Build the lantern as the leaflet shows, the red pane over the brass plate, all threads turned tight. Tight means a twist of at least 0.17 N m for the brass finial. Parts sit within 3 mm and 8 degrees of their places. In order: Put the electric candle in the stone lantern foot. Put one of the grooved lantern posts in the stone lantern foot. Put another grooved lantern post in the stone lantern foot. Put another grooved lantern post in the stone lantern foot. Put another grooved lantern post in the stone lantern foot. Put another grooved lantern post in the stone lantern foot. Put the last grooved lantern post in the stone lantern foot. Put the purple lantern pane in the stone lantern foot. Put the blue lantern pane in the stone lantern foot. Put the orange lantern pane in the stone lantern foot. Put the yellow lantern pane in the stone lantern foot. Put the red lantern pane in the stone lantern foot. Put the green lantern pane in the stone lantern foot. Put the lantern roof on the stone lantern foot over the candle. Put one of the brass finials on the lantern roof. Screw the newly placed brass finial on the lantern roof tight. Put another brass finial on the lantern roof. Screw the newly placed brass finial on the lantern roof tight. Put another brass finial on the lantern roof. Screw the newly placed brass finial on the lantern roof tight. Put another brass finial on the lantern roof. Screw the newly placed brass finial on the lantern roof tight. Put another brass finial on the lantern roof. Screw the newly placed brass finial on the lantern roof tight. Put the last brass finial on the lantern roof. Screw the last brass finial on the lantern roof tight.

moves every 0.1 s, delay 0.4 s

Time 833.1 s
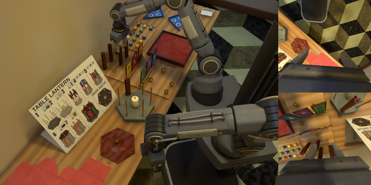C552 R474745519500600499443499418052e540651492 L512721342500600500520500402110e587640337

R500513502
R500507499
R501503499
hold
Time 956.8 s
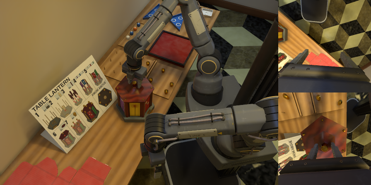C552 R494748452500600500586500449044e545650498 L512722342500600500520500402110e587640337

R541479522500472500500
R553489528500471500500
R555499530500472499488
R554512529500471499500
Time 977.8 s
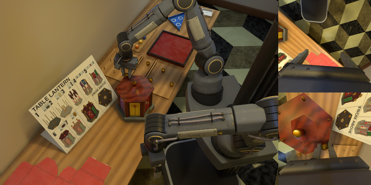C552 R483751470500600500404500528023e544645481 L512721342500600500520500402110e587640337

R502499500500444500500
R501499501500445500500
R501500501500444500500e498506512
R501500500500444500500
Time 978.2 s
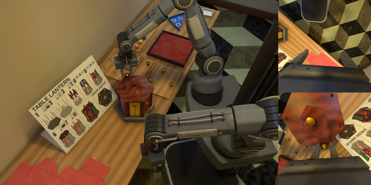C552 R483751470500600500405500468030e544645484 L512721342500600500520500402110e587640337

R501499500500444500500
R501499500500443500500
R501499500500445500500
R501500500500444500500
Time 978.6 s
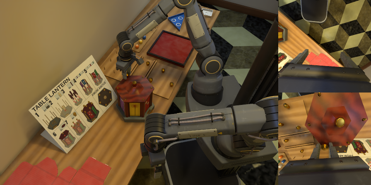C552 R483751470500600500459500409030e545647489 L512722342500600500520500402110e587640337

R501499500500444500500
R501499500501445500500
R501499500500445500500
R501500500500444500500
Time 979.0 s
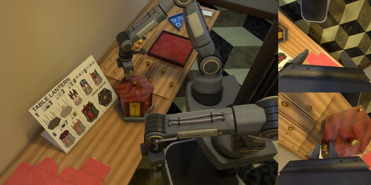C552 R483751470500600500539500408030e544648493 L512721342500600500520500402110e587640337

R501500500500444500500
R501500500500445500500e498507511
R501499500500443500500
R501499500500444501500
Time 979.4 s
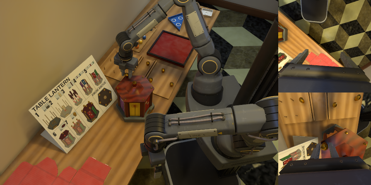C552 R483751470500600500594500466030e544650496 L512721342500600500520500402110e587640337

R501499500500444501500
R501499500500446500500
R501499500500449500500
R501500500500456500470
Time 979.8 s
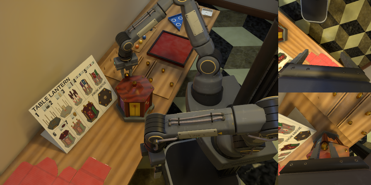C552 R483751470500600500589500546030e544653500 L512722342500600500520500402110e587640337

R501500500500469500500
R501499500500485500500
R501499500500514500500
R501499500500542500500
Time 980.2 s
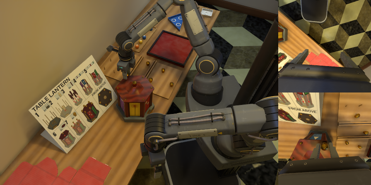C552 R483751470500600500537500593030e544655504 L512721342500600500520500402110e587640337

R501499500500557500500e500495493
R501499500500559500500
R501499500500558500500
R501499500500558500500
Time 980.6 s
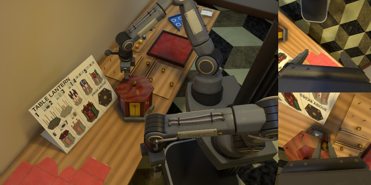C552 R483751470500600500510500600023e543655505 L512721342500600500520500402110e587640337

R501499500500557500500
R501499501500558500500
R501499501500559500500
R501499501500558500500
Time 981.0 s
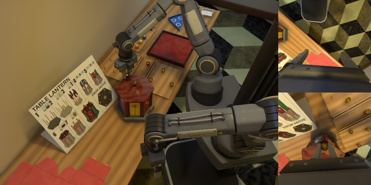C552 R483751470500600500575500566023e544653501 L512721342500600500520500402110e587640337

R501499500500557500500
R501499500500557500500
R501499500500559500500
R501499500500558500500
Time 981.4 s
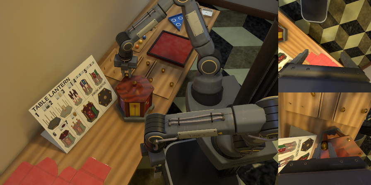C552 R483751470500600500597500476023e544650496 L512722342500600500520500402110e587640337

R501499500500559500500e500498494
R501499500500557500500
R501499500500558500500
R501499500500559500500
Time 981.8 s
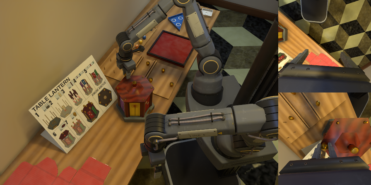C552 R483752470500600500546500411023e544648492 L512721342500600500520500402110e587640337

R501499500500558500500
R501499500500557500500
R501499500500559500500
R501499500500558500500
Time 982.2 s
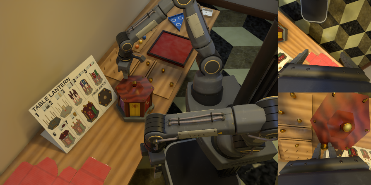C552 R483752470500600500463500407023e544647489 L512721342500600500520500402110e587640337

R501499500500559500500
R501499500500559500500
R501499500500559500500
R501499500500557500500
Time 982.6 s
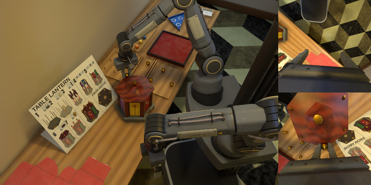C552 R483752470500600500405500468023e544646485 L512721342500600500520500402110e587640337

R501499500500542500500e500499495
R501499500500525500500
R502499501500513500500
hold
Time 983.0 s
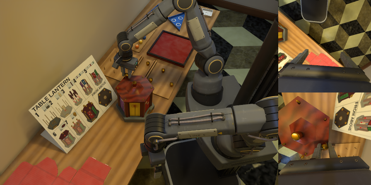C552 R483752470500600500414500551023e544644480 L512721342500600500520500402110e587640337

hold
R501499500500511500500
R501499500500521500500
R501499500500520500500
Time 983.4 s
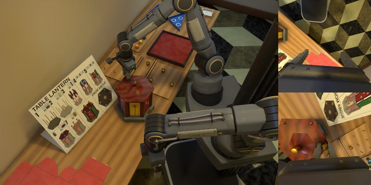C552 R483752470500600500443500582023e544644478 L512721342500600500520500402110e587640337

R501499500500514500500
R501499500500508500500
hold
hold
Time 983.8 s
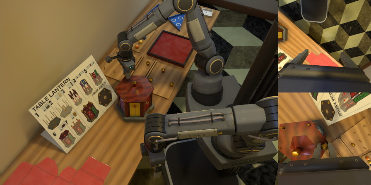C552 R483752470500600500455500590023e544644477 L512721342500600500520500402110e587640337

R501499500500501500510
hold
hold
hold
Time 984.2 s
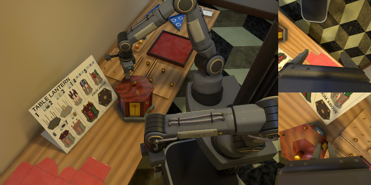C552 R483752470500600500467500595023e544644476 L512721342500600500520500402110e587640337

hold
hold
R501498501500498500500
R502489501500489500500
R503478502500477500500
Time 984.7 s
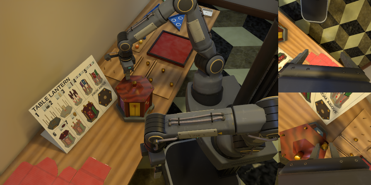C552 R483751470500600500468500595033e544644476 L512721342500600500520500402110e587640337

R510472507500464501500
R518472515500454500500
R529480525500449500500
R537490531500448500500
R539500532500447500500
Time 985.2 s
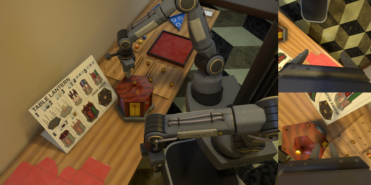C552 R484747471500600500453500588033e547643478 L512722342500600500520500402110e587640337

R536509530500447500500
R529522525501448499500
R525534521501447499500
R521541518500448500500
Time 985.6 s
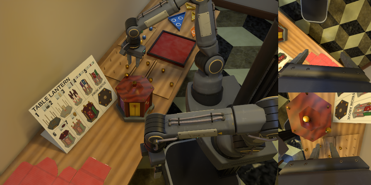C552 R494739480500600500407500536033e562640487 L512721342500600500520500402110e587640337

R520545516500448500500
R520548516500448500500
R518549515500451500500
R513545511500464500500
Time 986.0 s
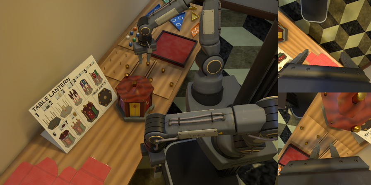C552 R506745490500600500405500468033e568639491 L512721342500600500520500402110e587640337

R509539506501478501500
R505527502501490501500
R502515501
R500507500500500500500
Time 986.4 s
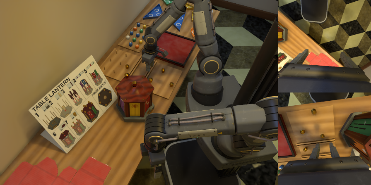C552 R515768498501600499460500408033e557643493 L512721342500600500520500402110e587640337

R501504500
hold
R501500500
hold
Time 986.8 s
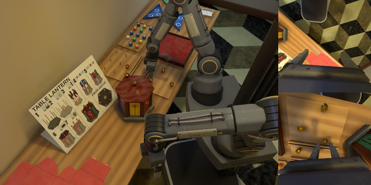C552 R517781500500600500480500402033e546649496 L512721342500600500520500402110e587640337

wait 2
R500512500
R500524499
R500529499
R500525500500500500467
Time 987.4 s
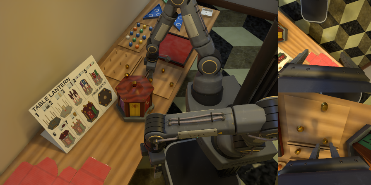C552 R517782500500600500480500402033e544650496 L512721342500600500520500402110e587640337

R502515500
hold
hold
R500499500
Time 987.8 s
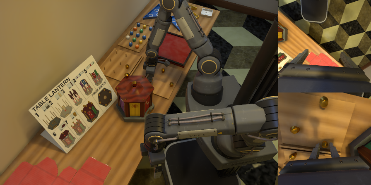C552 R517792499501600500480500402033e536656497 L512722342500600500520500402110e587640337

hold
R501497500
R501485500
R500471499500499501500
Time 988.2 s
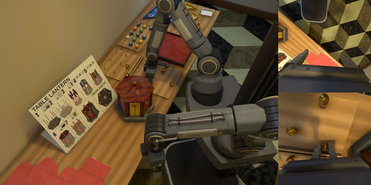C552 R517794499501600500480500402023e533659498 L512721342500600500520500402110e587640337

R499455497500493500500
R497444495500485500500
R492440490500470500500
R488440486500456500500
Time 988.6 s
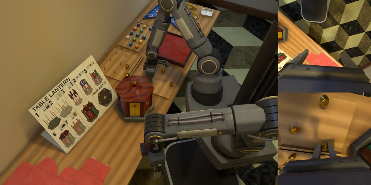C552 R517790500500600500480500402023e535657497 L512721342500600500520500402110e587640337

R485441484500448499500
R484442483500445499500
R483448481500445500500
R480453477500444500500
